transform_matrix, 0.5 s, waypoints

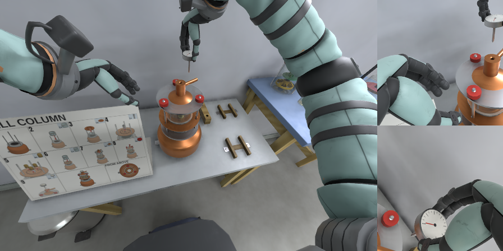R 586 -125 369, 0 -1 -100, 98 20 0, 36, tips 12 15 104, 20 64 105, 6 64 105. L 454 33 344, 5 -57 -82, -100 -9 0, 31, tips 13 -17 104, 20 -61 106, 5 -61 105. Base. Head -14 37. Camera 213 -21 525, 59 -19 -79, -23 -97 6
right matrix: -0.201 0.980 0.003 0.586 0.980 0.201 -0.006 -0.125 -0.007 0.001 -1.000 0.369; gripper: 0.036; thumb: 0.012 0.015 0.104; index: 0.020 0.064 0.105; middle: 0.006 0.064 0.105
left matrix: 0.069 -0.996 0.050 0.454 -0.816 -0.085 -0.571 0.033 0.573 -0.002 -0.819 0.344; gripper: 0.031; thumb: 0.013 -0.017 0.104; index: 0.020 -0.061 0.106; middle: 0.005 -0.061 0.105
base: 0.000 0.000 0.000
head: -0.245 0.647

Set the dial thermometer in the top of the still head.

right matrix: -0.209 0.978 -0.004 0.533 0.978 0.209 0.004 -0.088 0.004 -0.003 -1.000 0.381; gripper: 0.021; thumb: 0.014 0.031 0.101; index: 0.019 0.056 0.104; middle: 0.006 0.056 0.103
left matrix: 0.069 -0.996 0.051 0.453 -0.816 -0.085 -0.571 0.033 0.573 -0.002 -0.819 0.343; gripper: 0.032; thumb: 0.014 -0.016 0.105
head: -0.245 0.649
